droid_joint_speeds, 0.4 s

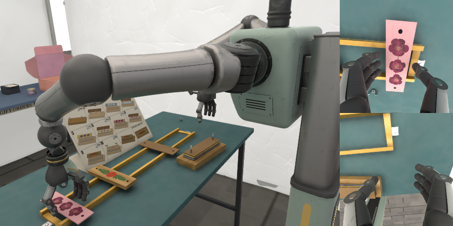R joints 113 41 -125 120 -66 5 -111, 451 -220 117, 0 -3 -100, 10 -99 3, 83, tips 0 -52 145, 23 50 147, 0 49 147, -23 49 147. L joints 102 72 -125 88 -66 6 22, 469 529 42, 0 -3 -100, -11 99 -3, 71, tips 0 46 145, 23 -43 146, 0 -43 146, -23 -43 146. Torso joints 757. Base. Camera -225 821 554, 62 -71 -32, -76 -65 -3

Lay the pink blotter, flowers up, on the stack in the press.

[0.00, 0.00, 0.00, 0.00, 0.00, 0.00, 0.00, 0.33, 0.000, 0.000, 0.000, 0.000, 0.000, 0.000, 0.000, 0.000, 0.000, 0.000, 0.000, 0.000, -0.06, -0.03, 0.00, -0.03, 0.06, 0.00, 0.00, 0.47, 0.000, -0.004, 0.000, 0.000, 0.001, 0.000, 0.000, 0.001, 0.000, 0.000, 0.001, 0.000, 0.000, 0.000, 0.000, 0.000]
